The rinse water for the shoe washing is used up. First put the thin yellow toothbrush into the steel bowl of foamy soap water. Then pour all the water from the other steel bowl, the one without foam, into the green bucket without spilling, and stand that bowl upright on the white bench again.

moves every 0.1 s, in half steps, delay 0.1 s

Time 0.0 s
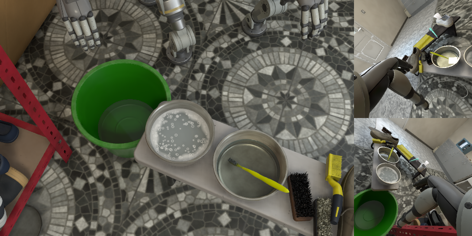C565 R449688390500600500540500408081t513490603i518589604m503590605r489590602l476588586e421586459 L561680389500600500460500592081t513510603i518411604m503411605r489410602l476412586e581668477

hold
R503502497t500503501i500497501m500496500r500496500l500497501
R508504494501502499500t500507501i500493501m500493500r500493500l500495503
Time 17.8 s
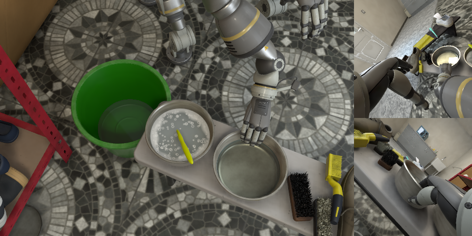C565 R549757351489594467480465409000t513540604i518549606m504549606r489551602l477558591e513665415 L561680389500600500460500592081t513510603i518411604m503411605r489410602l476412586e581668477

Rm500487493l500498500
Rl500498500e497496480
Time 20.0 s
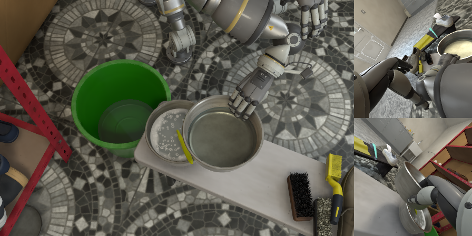C565 R536728357469591474438460432000t513538605i518548606m502548605r489550602l478557591e497666415 L561680388500600500460500592081t513510603i518411604m503411605r489410602l476412586e581668477

R462494508497538503500
R463496507499536504500
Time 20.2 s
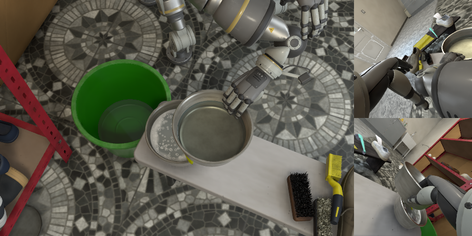C565 R531728358466591479429460442000t513538605i518548606m502548605r489550601l478557591e499666416 L561680388500600500460500592081t513510603i518411604m503411605r489410602l476412586e581668477

R462496505499536504500
R462496505497538503500
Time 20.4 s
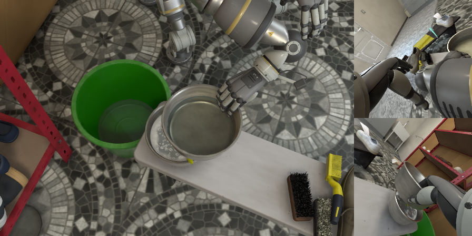C565 R527728358463591484422460452000t513538605i518548606m502548605r489550601l478557591e500666416 L561680388500600500460500592081t513510603i518411604m503411605r489410602l476412586e581668477

R459496505497538503500
R461496507499536504500e508498491
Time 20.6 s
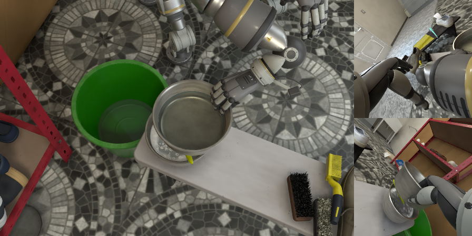C565 R524728359462592488417460461000t513538605i518548606m502548605r489550601l478557591e501666416 L561680388500600500460500592081t513510603i518411604m503411605r489410602l476412586e581668477

R460496504499536504500e507498487
R459496505499536504500
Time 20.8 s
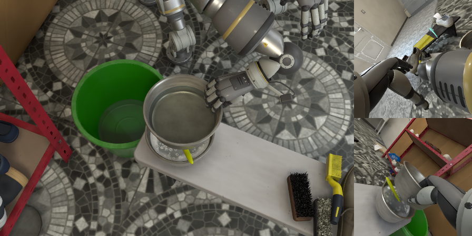C565 R520728360460591493413460472000t513538605i518548606m502548605r489550601l478557591e501666415 L561680388500600500460500592081t513510603i518411604m503411605r489410602l476412586e581668477

R458498507499536501500
R456500505499536499500
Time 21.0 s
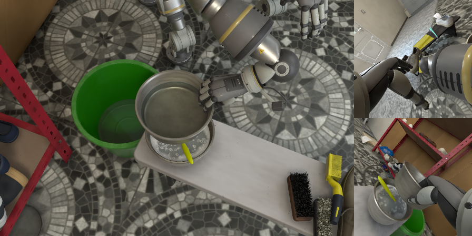C565 R515728360460592498410460484000t513538605i518548606m502548605r489550601l478557591e501666415 L561680388500600500460500592081t513510603i518411604m503411605r489410602l476412586e581668477

R453504503499536499500
R452504504499536499500
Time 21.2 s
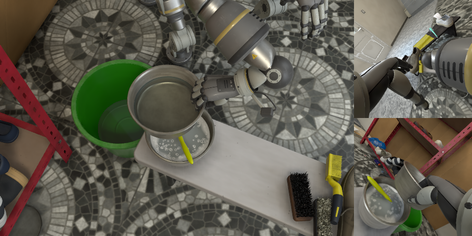C565 R509729361463593504407462500000t513538605i518548606m502548605r489550601l478557591e501666415 L561680388500600500460500592081t513510603i518411604m503411605r489410602l476412586e581668477

R451506503497534494500
R449508504496534493500
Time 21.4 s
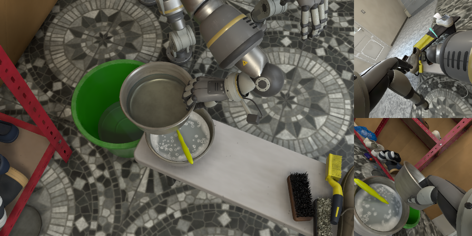C565 R505730361465593508407464510000t513538605i518548606m502548605r489550601l478557591e499666415 L561680388500600500460500592081t513510603i518411604m503411605r489410602l476412586e581668477

R449508504496534493500
R452508504497532494500
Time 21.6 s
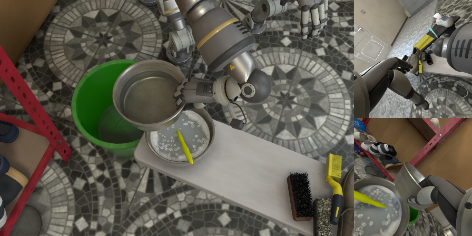C565 R499731362470595510408469523000t513538605i518548606m502548605r489550601l478557591e497666415 L561680388500600500460500592081t513510603i518411604m503411605r489410602l476412586e581668477

R456508502497528494500
R462506502497524494500
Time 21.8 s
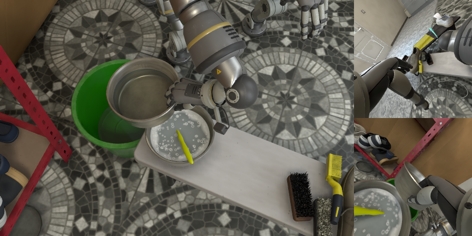C565 R493733362476596512411473536000t513538605i518548606m502548605r489550601l478557591e496666415 L561680388500600500460500592081t513510603i518411604m503411605r489410602l476412586e581668477

R470502502498518496500
R477500501500514497500
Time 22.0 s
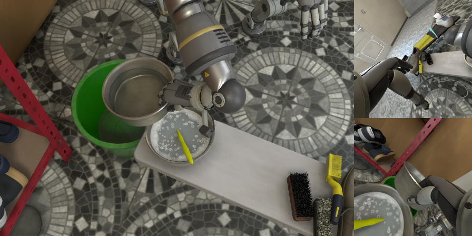C565 R491734363479597512412476542000t513538605i518548606m502548605r489550601l478557591e494666415 L561680388500600500460500592081t513510603i518411604m503411605r489410602l476412586e581668477

R484500499500510500500
R490498502503506503500
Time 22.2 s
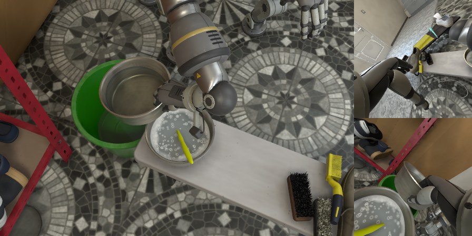C565 R488734363482598512414478547000t513538605i518548606m502548605r489550601l478557591e494666415 L561680388500600500460500592081t513510603i518411604m503411605r489410602l476412586e581668477

hold
hold
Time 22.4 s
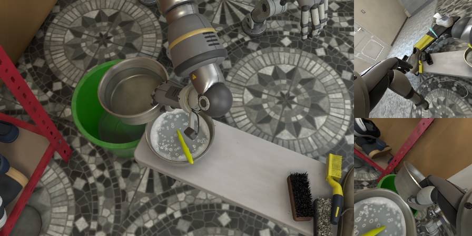C565 R488734363482598513415478547000t513538605i518548606m502548605r489550601l478557591e494666415 L561680388500600500460500592081t513510603i518411604m503411605r489410602l476412586e581668477

hold
R500494500500500500500
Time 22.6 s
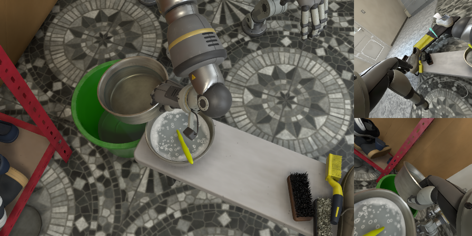C565 R488734363482598513415478547000t513538605i518548606m502548605r489550601l478557591e494666415 L561680388500600500460500592081t513510603i518411604m503411605r489410602l476412586e581668477

R499492501497500497500
R496490504494500492500
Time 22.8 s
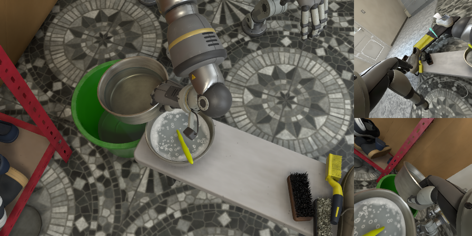C565 R488734363484598512414480548000t513538605i518548606m502548605r489550601l478557591e493666416 L561680388500600500460500592081t513510603i518411604m503411605r489410602l476412586e581668477

R494488506488500486500
R493486504485498481500e464502543
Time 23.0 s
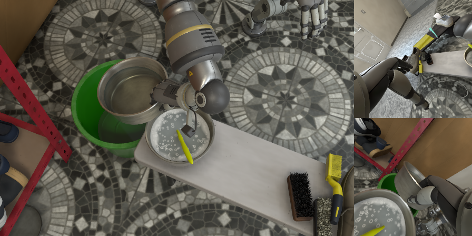C565 R488733363489599508414486548000t513538605i518548606m502548605r489550601l478557591e490667420 L561680388500600500460500592081t513510603i518411604m503411605r489410602l476412586e581668477

R492486506484498479500e463500548
R490486507484500479500e469500547
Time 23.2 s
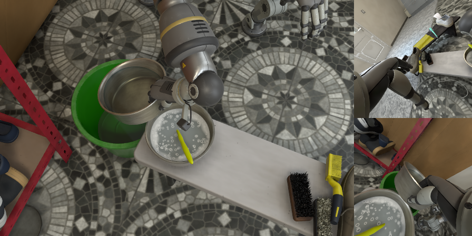C565 R487732364500600499412500548000t513538605i518548606m502548605r489550601l478557591e486667425 L561680388500600500460500592081t513510603i518411604m503411605r489410602l476412586e581668477

R490488507484500482500e474498544
R489490506487500485500
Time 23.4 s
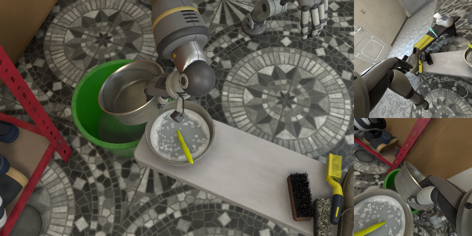C565 R486731364508599492413511548000t513539605i518548606m502548605r489550601l478557591e483667430 L561680388500600500460500592081t513510603i518411604m503411605r489410602l476412586e581668477

R489494506488500486500
R489496509490500488500
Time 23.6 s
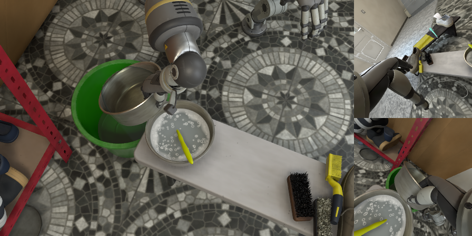C565 R485731364514598487414519547000t513539605i518548606m502548605r489550601l478557591e481666434 L561680388500600500460500592081t513510603i518411604m503411605r489410602l476412586e581668477

R489496512493500487500
R488496510493500487500
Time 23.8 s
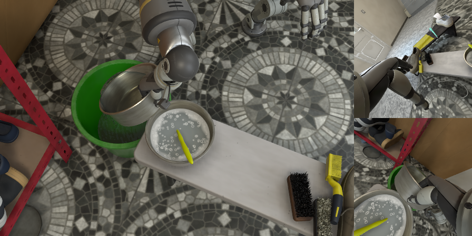C565 R484731365519597484415524546000t513539605i518548606m502548605r489550601l478557591e480666438 L561680388500600500460500592081t513510603i518411604m503411605r489410602l476412586e581668477

R489496509490500488500
R488496510490500488500
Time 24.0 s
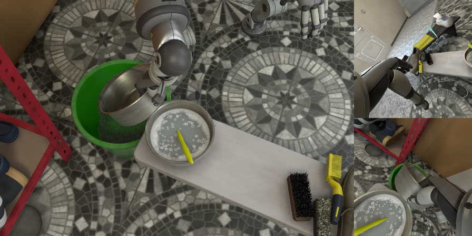C565 R483731366524595480416531545000t513539605i518548606m502548605r489550601l478557591e478665441 L561680388500600500460500592081t513510603i518411604m503411605r489410602l476412586e581668477

R486498512490500488500
R485498510490500488500
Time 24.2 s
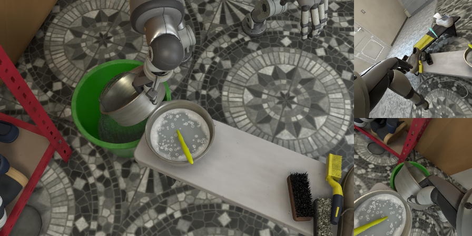C565 R482731367531592475419539543000t513539605i518549606m502548605r489550601l478557591e477664445 L561680388500600500460500592081t513510603i518411604m503411605r489410602l476412586e581668477

R485498510490500488500r501496499l500498500
R483498512490500485500
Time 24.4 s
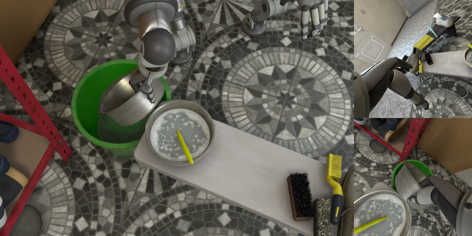C565 R480731368536589471421545541000t513539605i518549606m502548605r489550602l478556591e475664448 L561680388500600500460500592081t513510603i518411604m503411605r489410602l476412586e581668477

R483500515490500485500
R483500515488500483500e477484533
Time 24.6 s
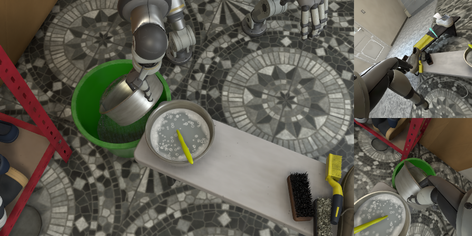C565 R479731369542585467424552539000t514539605i518549606m502548605r490550602l478555592e474662452 L561680388500600500460500592081t513510603i518411604m503411605r489410602l476412586e581668477

R481498515488500483500e464478532
R476496516487500482500i498474486r500495498l499499500e465476533
